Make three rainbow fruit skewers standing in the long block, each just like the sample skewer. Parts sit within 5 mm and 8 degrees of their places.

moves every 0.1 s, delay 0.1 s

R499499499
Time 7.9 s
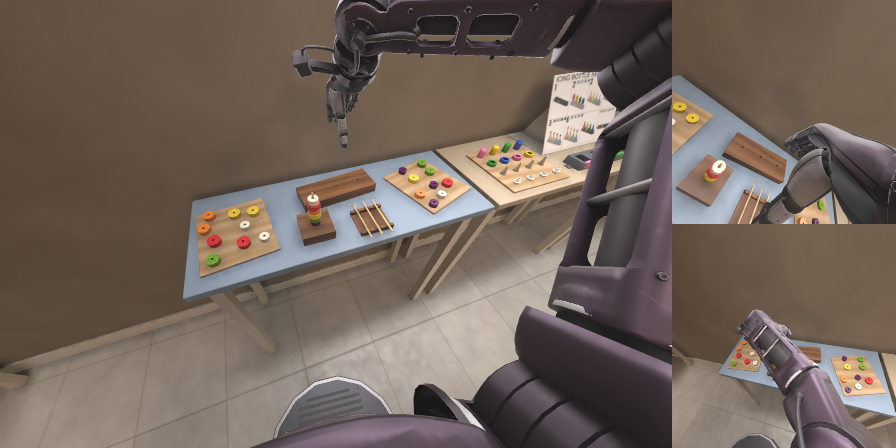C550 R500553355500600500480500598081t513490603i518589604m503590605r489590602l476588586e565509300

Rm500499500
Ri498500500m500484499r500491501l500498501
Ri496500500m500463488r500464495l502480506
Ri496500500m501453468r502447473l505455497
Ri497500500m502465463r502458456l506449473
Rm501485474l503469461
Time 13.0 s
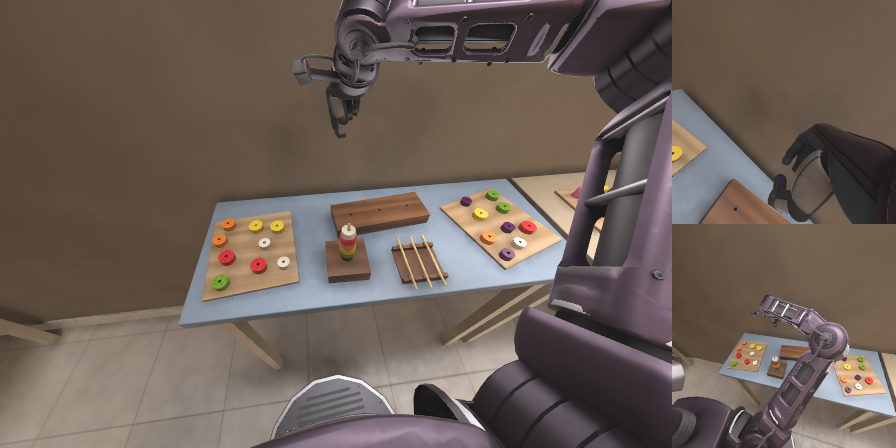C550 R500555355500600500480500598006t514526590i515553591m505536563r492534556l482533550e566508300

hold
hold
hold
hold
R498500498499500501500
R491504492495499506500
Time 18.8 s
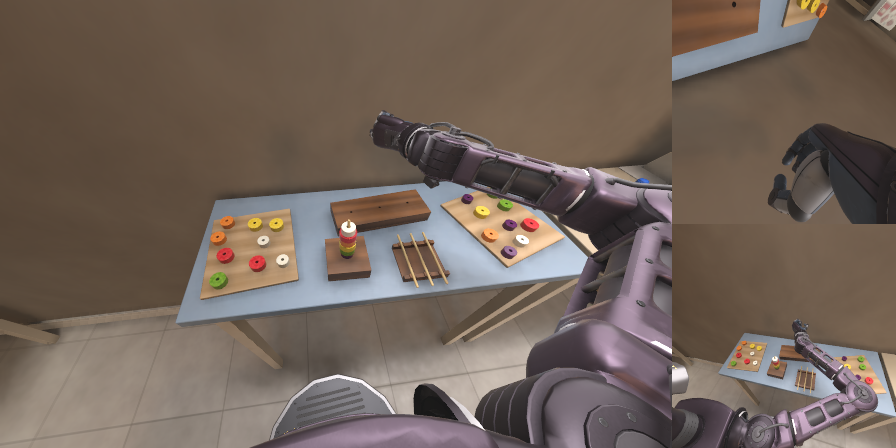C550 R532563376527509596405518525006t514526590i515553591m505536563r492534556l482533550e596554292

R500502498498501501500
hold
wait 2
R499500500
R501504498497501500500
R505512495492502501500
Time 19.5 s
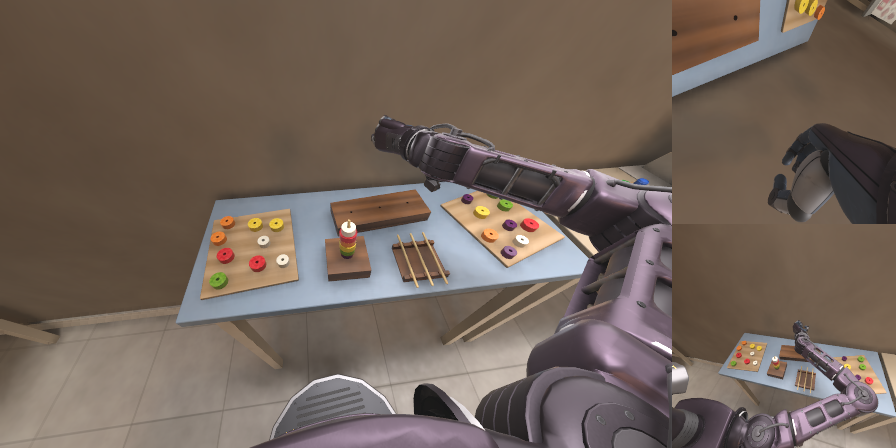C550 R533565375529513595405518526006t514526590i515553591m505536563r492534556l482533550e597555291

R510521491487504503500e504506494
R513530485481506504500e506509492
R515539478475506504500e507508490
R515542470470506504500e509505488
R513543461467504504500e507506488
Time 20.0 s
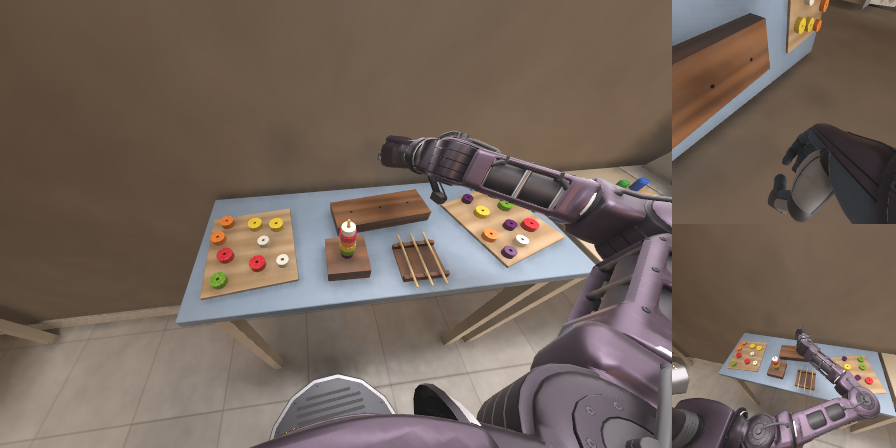C550 R539579369534540585406520528006t514526590i515553591m505536563r492534556l482533550e599557288

R510541453465502504500e509506486
R507537446464500504500e508506486
R504529442464498505500e508505486
R502520441465496505500e508500487
R500511445469495505500e507500488
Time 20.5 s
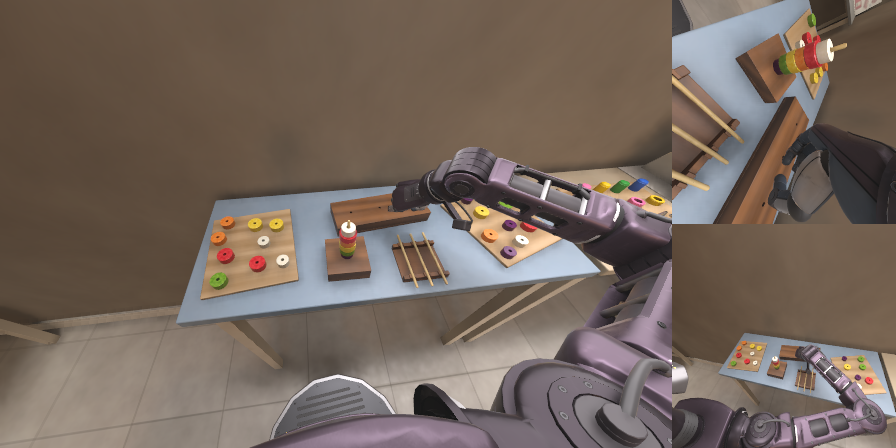C550 R544601342531585543405527515006t514526590i515553591m505536563r492534556l482533550e603561281

R499505451474494505500e505499490
R498501460479494504500e504500492
R498498471485496503500e503500494
R498498483490498502500
R499499493
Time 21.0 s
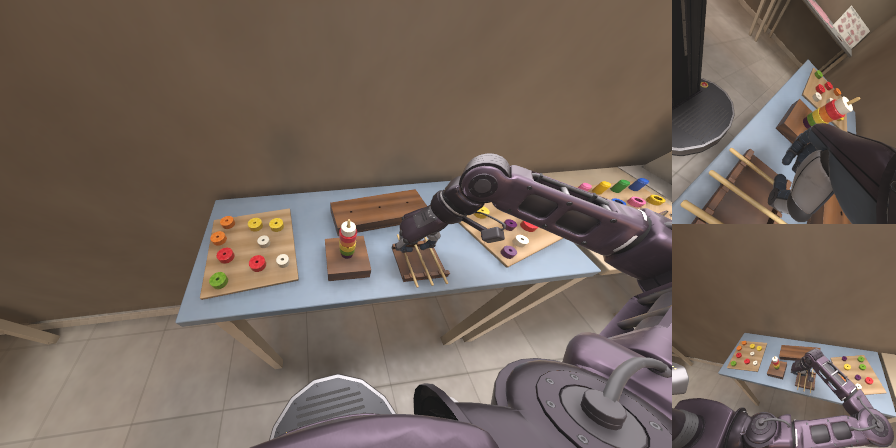C550 R543604318521598506402521495006t514526590i515553591m505536563r492534556l482533550e606560276

hold
hold
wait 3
R499500501
hold
hold
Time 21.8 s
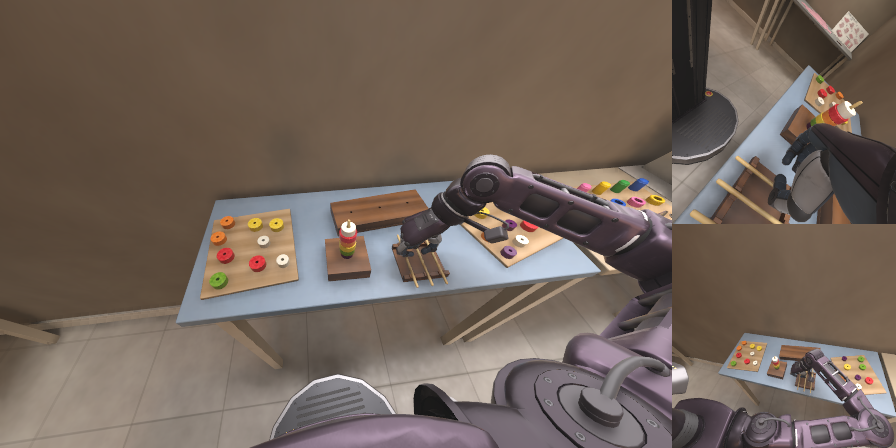C550 R543604316520598502402520494006t514526590i515553591m505536563r492534556l482533550e606560276

hold
R499505499
R499513499500499500500
R499524499
R499531499
R499529500
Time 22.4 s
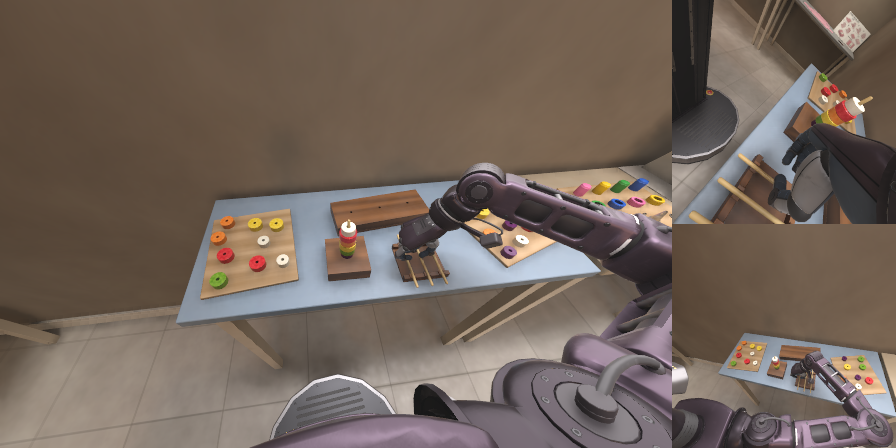C550 R543609316520598502402520493006t514526590i515553591m505536563r492534556l482533550e606562276

R499521500
R499513499
R499507499
R499503500
R499501500
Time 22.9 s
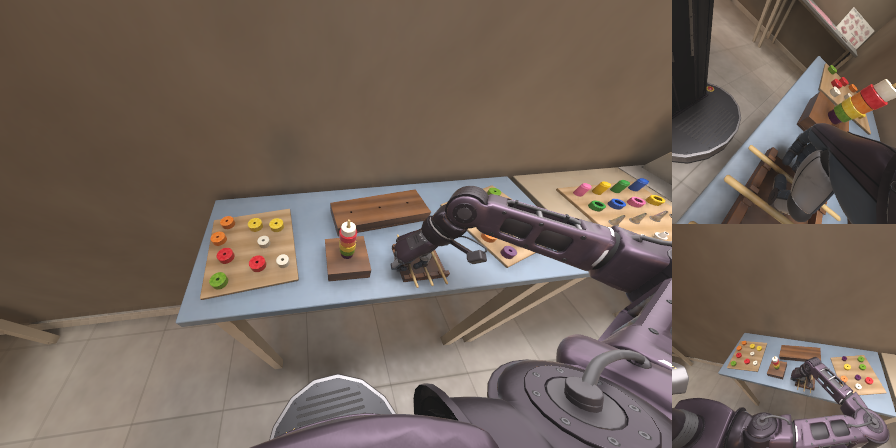C550 R543620316520598502402520493006t514526590i515553591m505536563r492534556l482533550e606564276

hold
hold
Rt500505500i500495500
hold
Ri500495500
Rt500502500i500495500
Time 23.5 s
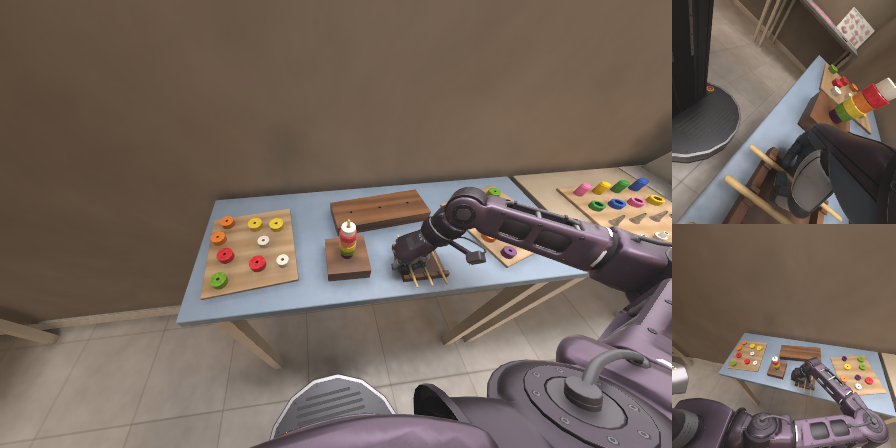C550 R543620316520598502402520493000t514530590i515549592m505536563r492534556l482533550e606565276

Rt500502500i500495500
Rt500503500i501495499
Rt500500499i500499498
Rt501502498i501497497m500500498r500500498l500500499
Rt501504497i501496497m500500497l500500498
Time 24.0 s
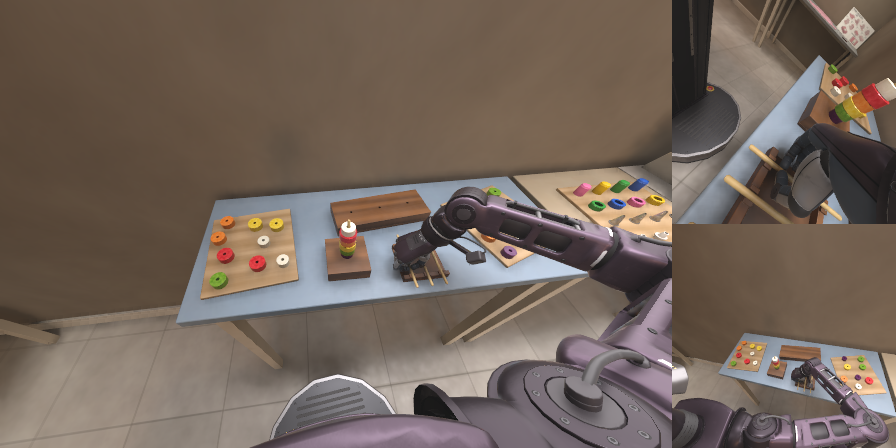C550 R543620316520598502402520493000t514531590i516545591m505536563r492534556l482533550e606565276

Rr500500497
Ri501495498m500500497l501500498
Rt501504498m500500497r500500498l501501498
Rr500500498
Rt500505498m500500497r500500498l500500498
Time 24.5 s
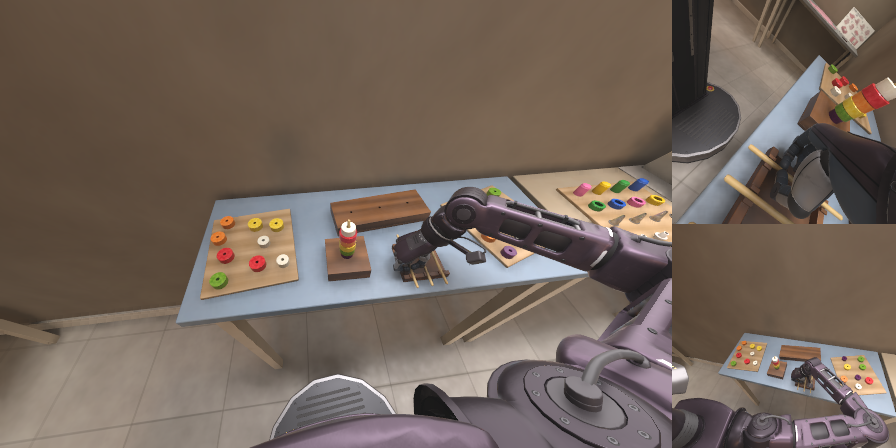C550 R543620316520598502402520493000t515531590i516545591m505536558r492534552l483533547e606565276

hold
R499497500m500500497r500500498l500500498
R499493500
R498485500500500501500m500501498r500501498
R497475502499501501500
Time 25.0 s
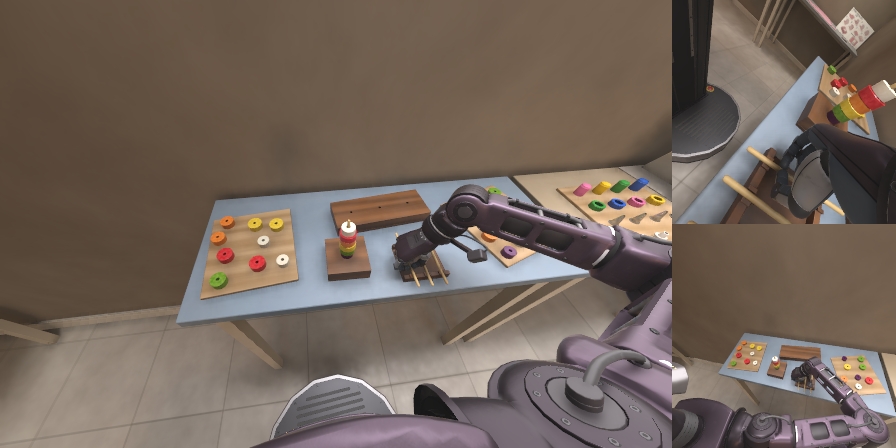C550 R543618316520598502402520493000t514531590i516545592m505536554r492534549l482533544e606564276

R495469506496504503500
R491466512492507507500
R489470515489509509500t501504498r500501499l500501499
R489476515488510510500
R489481514488511510500
